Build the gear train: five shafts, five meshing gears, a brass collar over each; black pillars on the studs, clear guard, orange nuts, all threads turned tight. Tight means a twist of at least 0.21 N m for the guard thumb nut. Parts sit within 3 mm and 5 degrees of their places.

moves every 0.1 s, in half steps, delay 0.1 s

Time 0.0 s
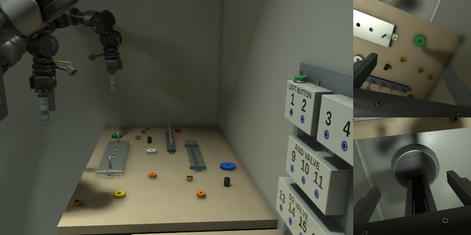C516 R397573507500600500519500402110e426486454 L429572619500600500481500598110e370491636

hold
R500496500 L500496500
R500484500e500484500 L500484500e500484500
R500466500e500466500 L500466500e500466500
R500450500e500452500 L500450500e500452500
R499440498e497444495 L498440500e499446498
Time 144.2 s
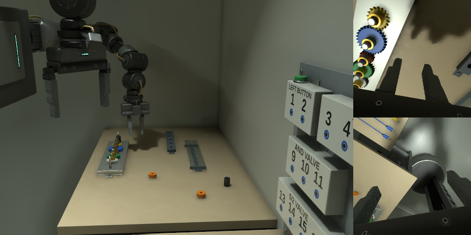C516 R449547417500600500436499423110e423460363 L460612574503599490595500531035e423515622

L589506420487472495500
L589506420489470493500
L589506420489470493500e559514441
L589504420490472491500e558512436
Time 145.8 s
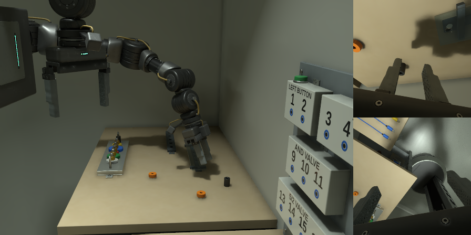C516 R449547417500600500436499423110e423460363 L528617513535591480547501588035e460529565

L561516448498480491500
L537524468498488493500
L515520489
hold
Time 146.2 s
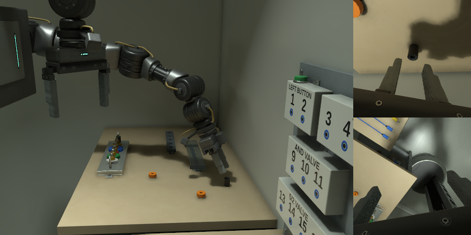C516 R449547417500600500436500423110e423460363 L540620502542589484535500594035e462535544

hold
L500500502
hold
L500508500
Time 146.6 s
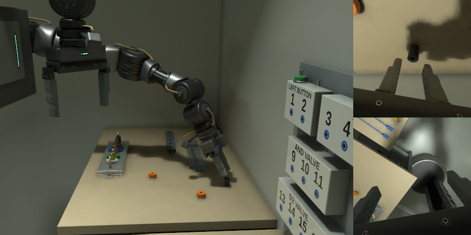C516 R449547417500600500436499423110e423460363 L541621502544589484534500594035e462536543

L502520500
L502532500
L504540499
L503536497
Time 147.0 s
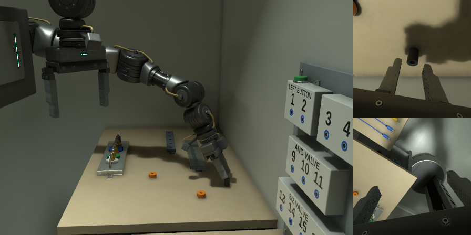C516 R449547417500600500436500423110e423460363 L541624502543589484534500594035e461538541

L502524499
L500512498
hold
hold
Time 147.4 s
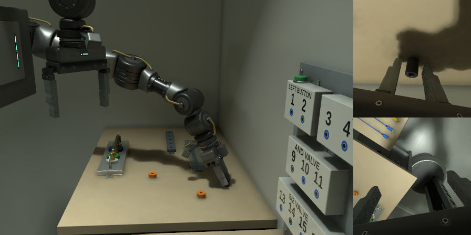C516 R449547417500600500436500423110e423460363 L541629501543589484534500594035e460542536

hold
L500500500500500500465
hold
hold
hold
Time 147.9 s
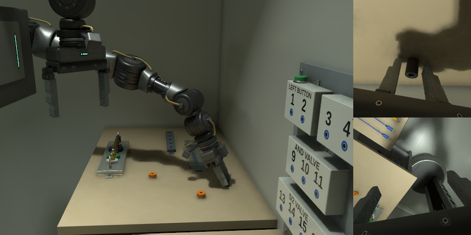C516 R449547417500600500436500423110e423460363 L541630501544589484534500594035e459542536

hold
hold
L498490501
L493474502
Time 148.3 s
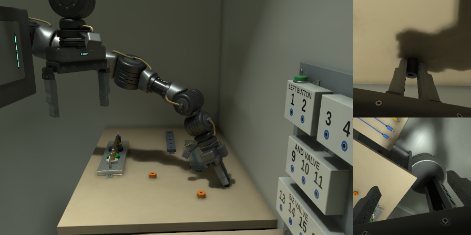C516 R449547417500600500436500423110e423460363 L541630501543589484534500594018e459542536

L475462508500508500500
L445462515500518500500
L415468524500528500500
L398472527500534502500
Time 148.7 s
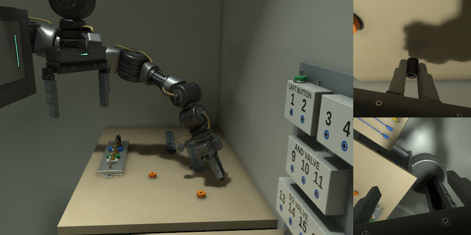C516 R449547417500600500436500423110e423460363 L535623503543588481541499591018e461538549

L387478531500538502500
L381482529500540502500
L381484529500540502500
L381484529500540502500
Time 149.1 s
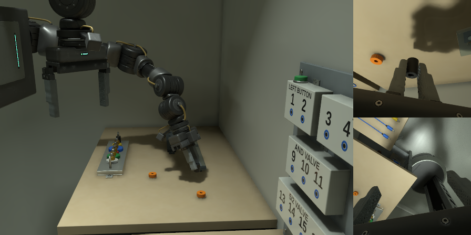C516 R449547417500600500436500423110e423460363 L514619508537588472561499579018e457534573

L383484530500540502500e464480586
L381482529500540502500
L381482529500540502500
L381484529500540502500
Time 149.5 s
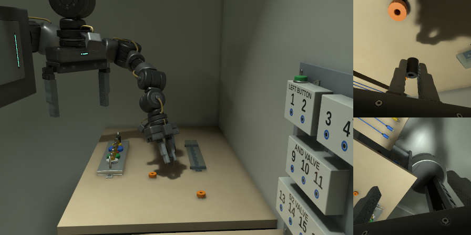C516 R449547417500600500436500423110e423460363 L492615514529589463579499561018e450531590

L381484529500540502500
L381484529500540502500e457480561
L380484531500540500500
L381482529500540500500
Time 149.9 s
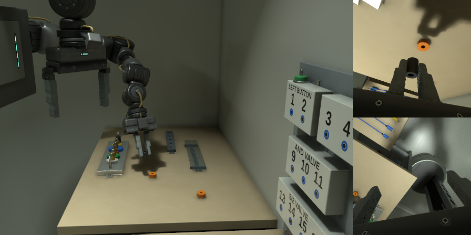C516 R449547417500600500436499423110e423460363 L470612519519589457592500539018e441529603

L381482529500540502500
L383484530501538502500
L394490528501536502500
L423506519500526502500
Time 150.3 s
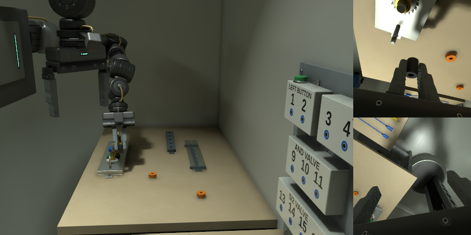C516 R449547417500600500436500423110e423460363 L447609525508589454599499515018e432527613

L456518511500516502500
L481518503
L496508501
hold
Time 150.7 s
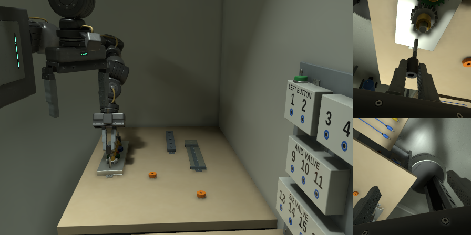C516 R449547417500600500436500423110e423460363 L439611527502589454600500505018e428528616

hold
L502504499
L505510497
L503514497
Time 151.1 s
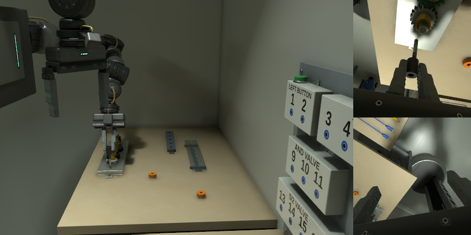C516 R449547417500600500436500423110e423460363 L440611527502589454600500505018e428528616

L500518498
L500526500
L500538500e501518494
L500546500e502522492
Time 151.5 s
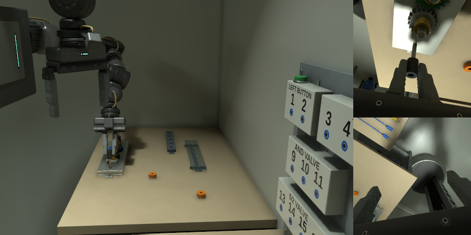C516 R449547417500600500436500423110e423460363 L440616526502589454600500505018e428531615

L500548500
L500540500
L500528500
L500514500
